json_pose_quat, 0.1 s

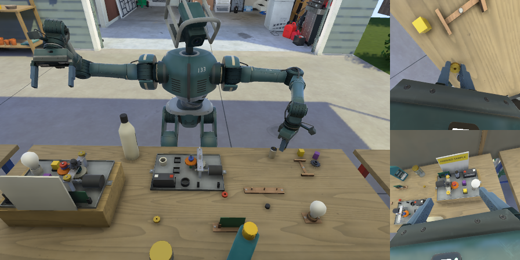R 426 -467 408, 72 7 -69, 10 -100 0, 110. L 359 455 68, 1 -1 -100, 72 -70 1, 22. Base. Camera 1108 22 743, -79 1 -61, 0 100 2
{"right": {"position": [0.426, -0.467, 0.408], "rotation": [0.020, -0.917, -0.043, -0.396], "gripper": 0.110}, "left": {"position": [0.359, 0.455, 0.068], "rotation": [0.007, 0.921, 0.390, 0.001], "gripper": 0.022}, "base": [0.000, 0.000, 0.000]}

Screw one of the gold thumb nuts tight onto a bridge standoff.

{"left": {"position": [0.366, 0.409, 0.084], "rotation": [0.005, 0.921, 0.390, -0.001], "gripper": 0.018}}
